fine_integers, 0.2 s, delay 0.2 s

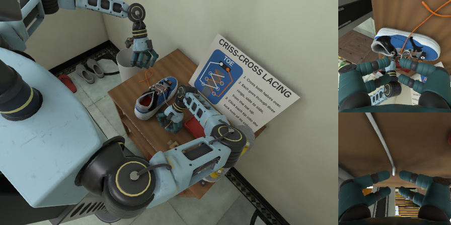R 354 -131 11, -50 3 -86, -6 -100 0, 14, tips 19 -15 109, 19 15 109, -19 15 109, -19 -15 109. L 459 79 177, -31 -51 -80, 93 2 -37, 14, tips 19 15 109, 19 -15 109, -19 -15 109, -19 15 109. Base. Camera 87 -280 820, 38 21 -90, 63 -77 9
35417,-13115,1096,-30148,851,8133,1393,1857,-1510,10924,1857,1503,10926,-1857,1488,10887,-1857,-1542,10889,45906,7901,17670,19052,21586,-9434,1384,1857,1523,10929,1857,-1481,10910,-1857,-1518,10917,-1857,1517,10922,0,0,0

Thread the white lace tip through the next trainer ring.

35397,-13071,412,-30127,942,8129,1390,1857,-1514,10918,1857,1511,10917,-1857,1430,10885,-1857,-1485,10866,45915,7978,17656,19053,21588,-9438,1391,1857,1527,10924,1857,-1488,10901,-1857,-1524,10886,-1857,1523,10891,-4,1,3
